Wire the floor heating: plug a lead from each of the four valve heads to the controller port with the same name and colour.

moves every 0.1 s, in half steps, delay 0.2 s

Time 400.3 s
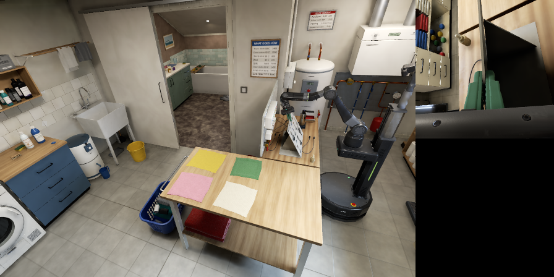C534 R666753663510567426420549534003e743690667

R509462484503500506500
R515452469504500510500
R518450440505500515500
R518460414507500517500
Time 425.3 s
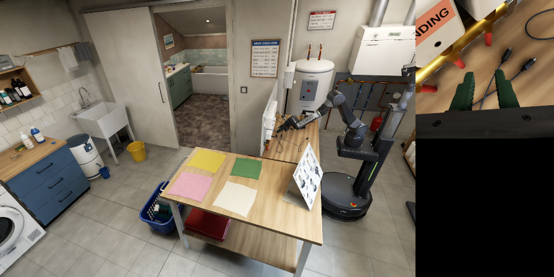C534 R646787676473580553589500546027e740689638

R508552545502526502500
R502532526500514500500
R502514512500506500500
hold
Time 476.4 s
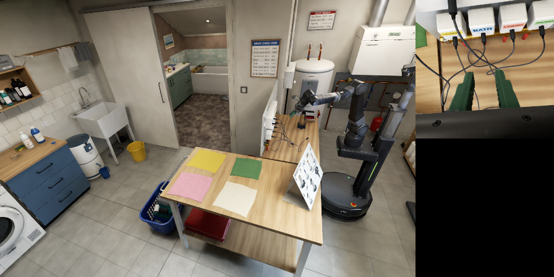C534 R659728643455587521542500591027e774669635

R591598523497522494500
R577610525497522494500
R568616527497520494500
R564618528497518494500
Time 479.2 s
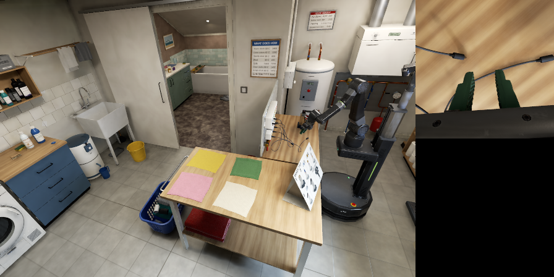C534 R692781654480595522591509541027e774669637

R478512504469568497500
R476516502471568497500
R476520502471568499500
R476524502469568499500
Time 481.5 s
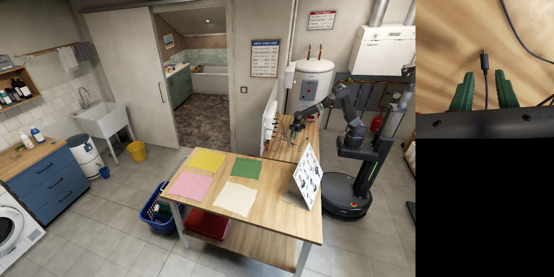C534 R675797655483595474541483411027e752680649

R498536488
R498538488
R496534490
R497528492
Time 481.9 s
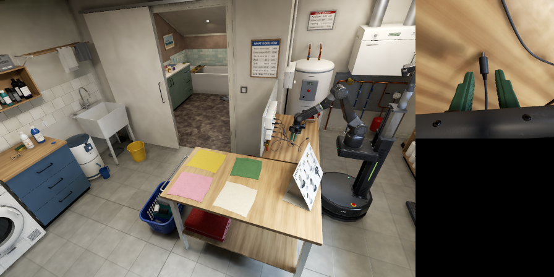C534 R674802653482595474541483410027e749682648

R499518496
R500510498
hold
hold
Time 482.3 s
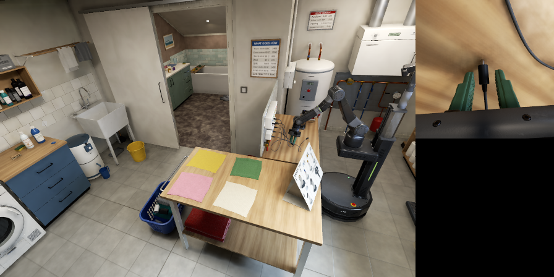C534 R673809652482595475541483410027e745685648

R502498500500500500473
hold
hold
hold
hold
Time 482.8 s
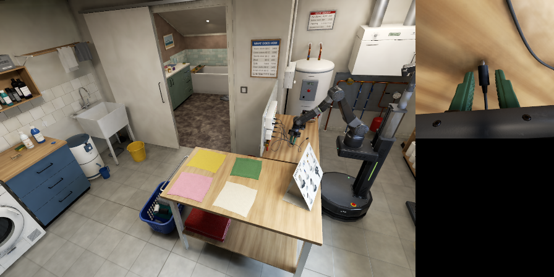C534 R673809652483595475541483410013e745685648

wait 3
R509486505
R518468509500496500500
R534442521503480495500
R548424530508462490500
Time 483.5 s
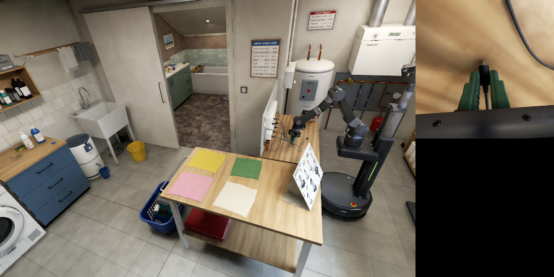C534 R674807652483595474541483410013e747683648

R553414537514448485500
R552412542520436484500
R544414541522432486500
R533418537522432488500
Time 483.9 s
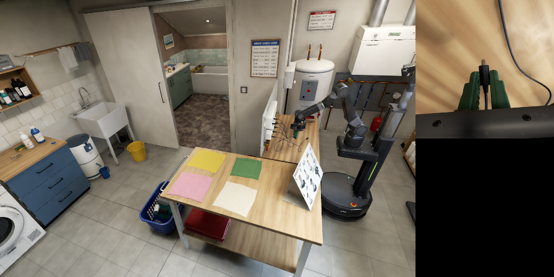C534 R682794658494597477560485422013e755678649

R520420533525432490500
R509420531525432494500
R499420527526432498500
R492422522526432500500
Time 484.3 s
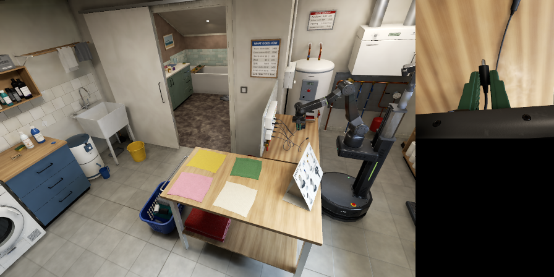C534 R689776666510599495590489458013e762674647

R483424519527434501500
R477424518525434506500
R471424517524434510500
R462426517520436513500
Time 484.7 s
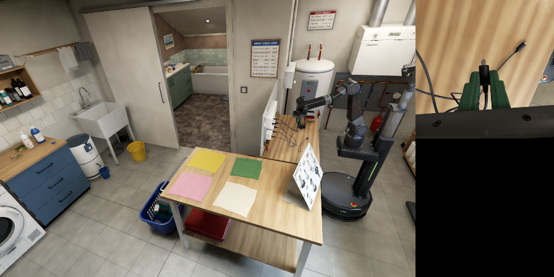C534 R686758671506598521599492511013e770670643

R450432515519436515500
R435438513519434517500
R421446514518434521500
R409454516514436522500
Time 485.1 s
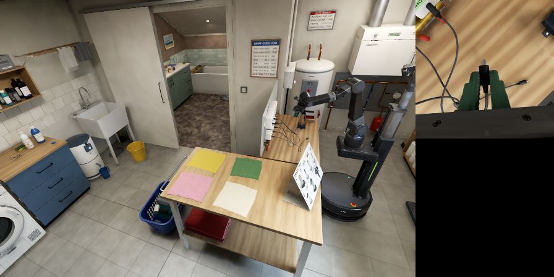C534 R678744674486594533586495550013e775668642

R401466517510442521500
R402476519507450519500
R425484515503464516500
R455490512500478510500
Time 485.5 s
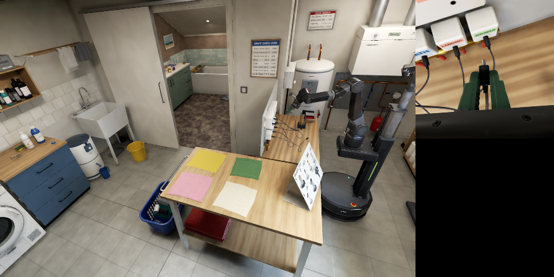C534 R659734677458586529555498584013e773669644

R481494505
R496498503500498502500
R502500500
hold
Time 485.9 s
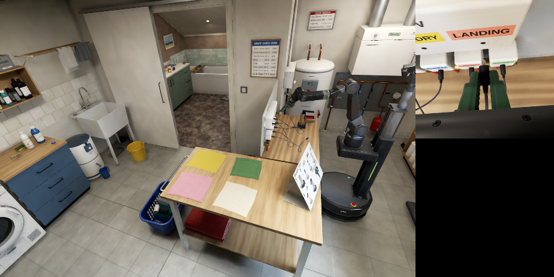C534 R647732680447582522538500592013e767671646

hold
hold
hold
R491496506
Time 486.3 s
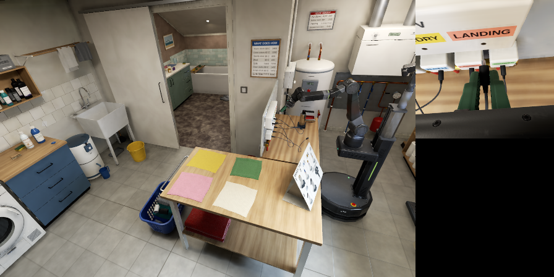C534 R647732680447582522538500592013e767671646

R480496512
R476498512
R477498510
R481496509500500502500
R481496509
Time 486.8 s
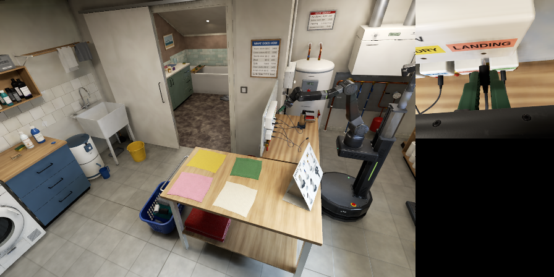C534 R643732682447582522538500592013e764673647

R477496510
R475496510
R477498510
hold
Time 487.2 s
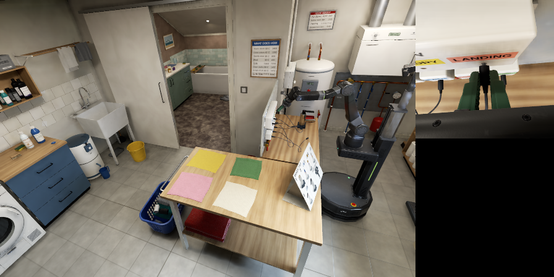C534 R641732683448583522538500592013e760675647

hold
R492498503
R502498500501500506514
R504498499
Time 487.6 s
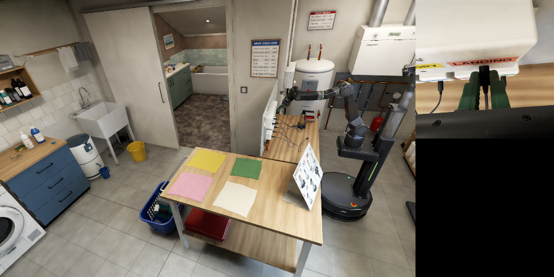C534 R640732683449583521538500592013e759676648

hold
R502498500
hold
hold
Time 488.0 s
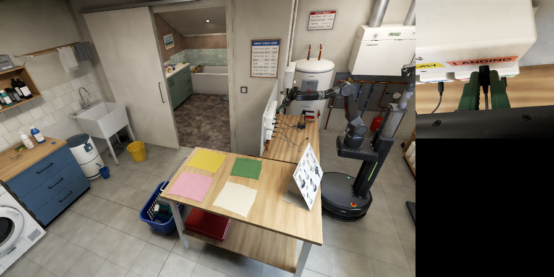C534 R640732683447582522538500592013e760675648

hold
hold
hold
hold
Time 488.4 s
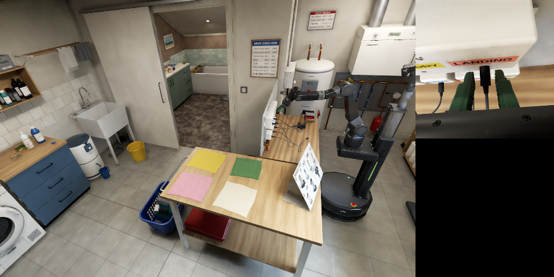C534 R640732683447582522538500592027e760675647

R513488496
R531476491500502500500
R562462481500510500500
R589460474498522500500
R612478468498534500500
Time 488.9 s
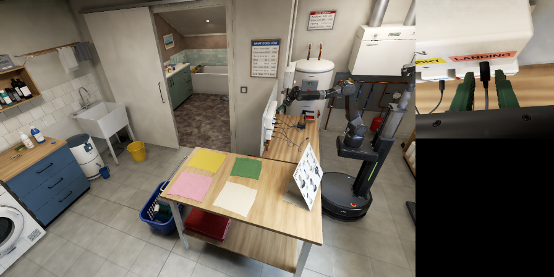C534 R644729682447582523540500592027e767672646

R626504468496544501500
R631526469496552501500
R631538471494558501500
R627552474494562501500
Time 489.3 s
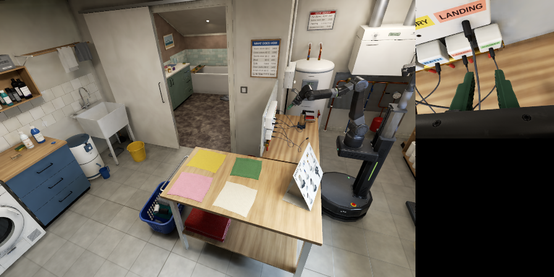C534 R665725676453582532559502581027e783666643

R622564479494564501500
R615578486494566501500
R608590491494570503500
R600600493496570503500
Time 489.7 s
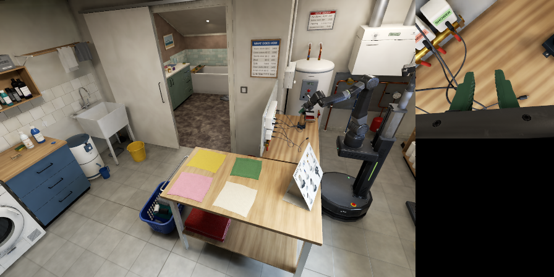C534 R692736670469583547588506548027e798663641

R594606492496568503500
R580612490496564503500
R559618490497562505500
R522624488499558504500
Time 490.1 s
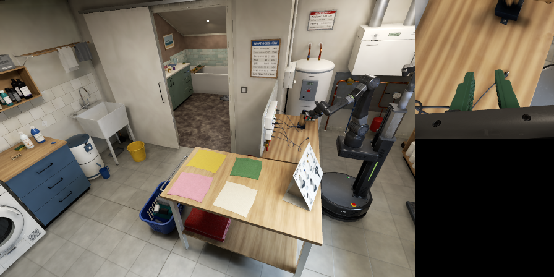C534 R716760668495584554599510493027e795663639

R492626489499554504500
R477622496498546502500
R478608504498536502500
R487578508498522502500
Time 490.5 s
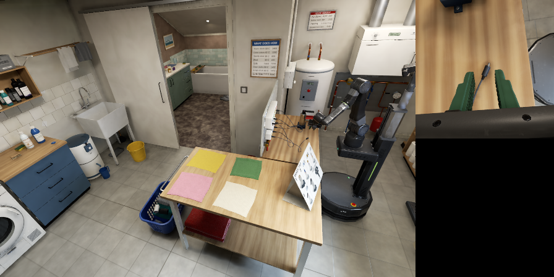C534 R719786665515584552587513453027e769671634

R495546509499512504500
R501520506
hold
R502498500500500500500
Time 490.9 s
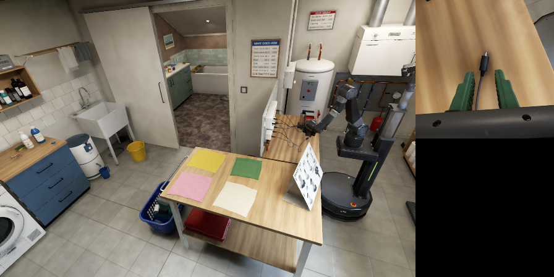C534 R716801667522585548579514441027e757677634

hold
hold
R503510508
R505524515
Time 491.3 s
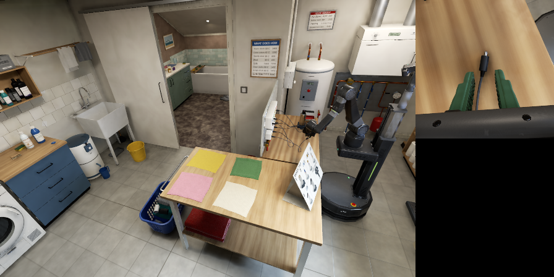C534 R716802667522585548579514440027e757677634

R508532521
R510534521500498500500
R509530519
R509526515
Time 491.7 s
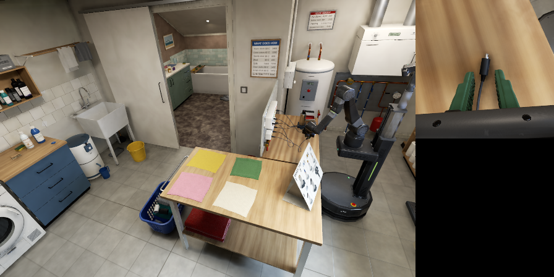C534 R717806670522585548579514440027e753679635

R506516509
R503508506
R503502504
hold
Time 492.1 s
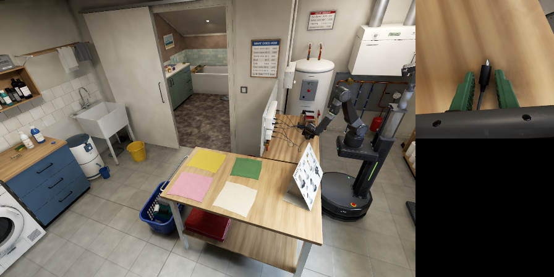C534 R718812673521585548579514441027e749682636

R502500502500500500473
hold
hold
hold
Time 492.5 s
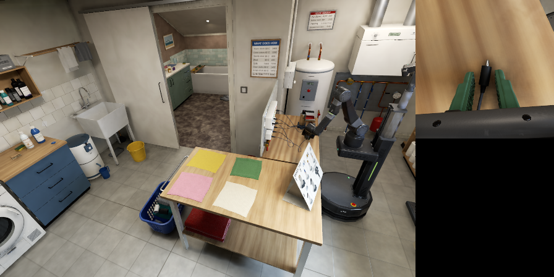C534 R718812673522585548579514441025e749682636

R502500502
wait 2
R502484500
R501466496500498500500
R502434489500492500500
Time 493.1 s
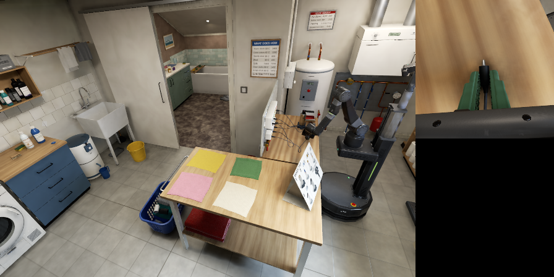C534 R718812673522585548579514441013e749682636

R501406482500482500500
R501388471500472498500
R499384462499464496500
R494382456499456496500
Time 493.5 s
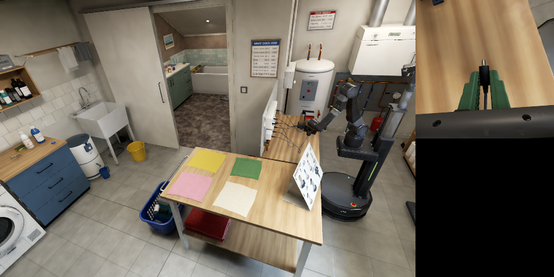C534 R718793669515585551586513451013e766672635

R492384453499450496500
R480386455499448496500
R464388457499446494500
R441394466499442494500
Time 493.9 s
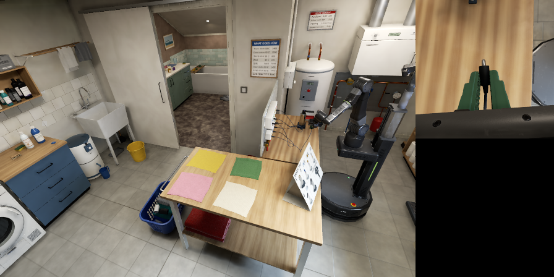C534 R716771660501585553597511480013e785666636

R423400475501440496500
R410408483501440496500
R402414486501438496500
R395422490502438498500
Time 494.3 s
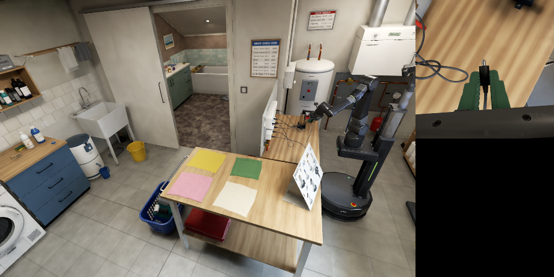C534 R703748653482585549597507523013e796663638

R389432495504440497500
R383450504504442497500
R378468513504446497500
R376486521502450500500
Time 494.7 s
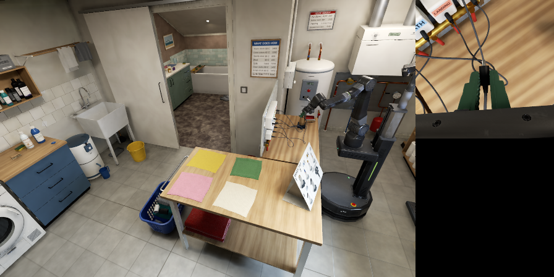C534 R676732652464586537574503567013e787665637

R377500527502454500500
R386508532502460500500
R400508532502468502500
R429506524502480502500
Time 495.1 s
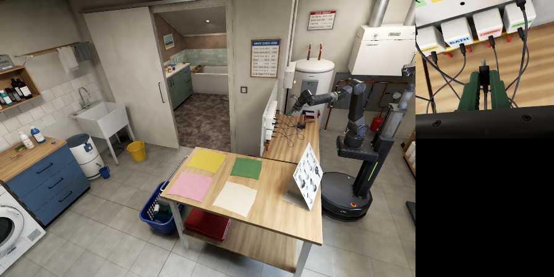C534 R653730656456586525551501586013e773669638

R458502515502488502500
R483500507
hold
hold
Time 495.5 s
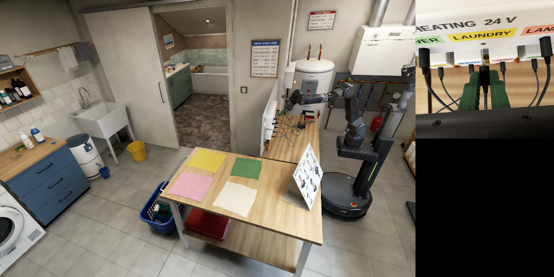C534 R639732661452585520538500592013e758676640

hold
hold
hold
R500498502
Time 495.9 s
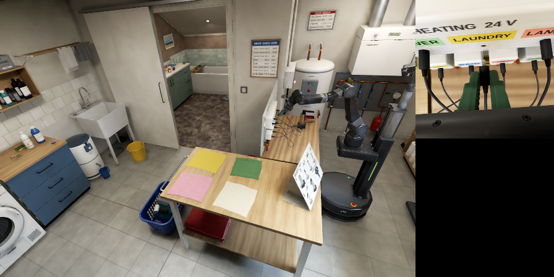C534 R639732661452585520538500592013e758676640

R493498505
R484498511
R480498512
R482498511
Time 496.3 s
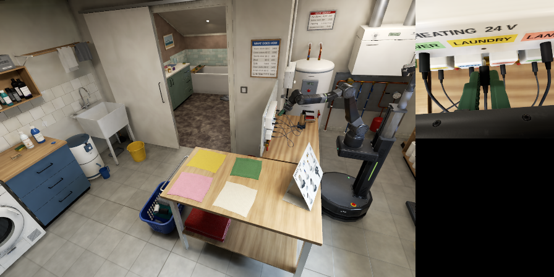C534 R637731661452585520538500592013e758677640

R483496509
R483498509
R479498510
R477498510
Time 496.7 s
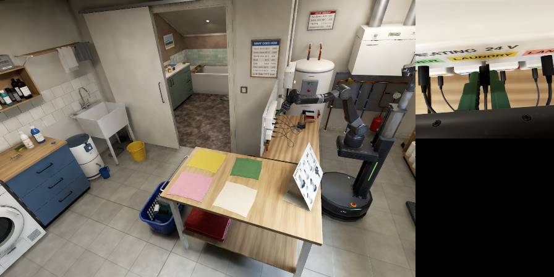C534 R633731663453586520539500592013e753679640

R479498510
hold
hold
R494500503
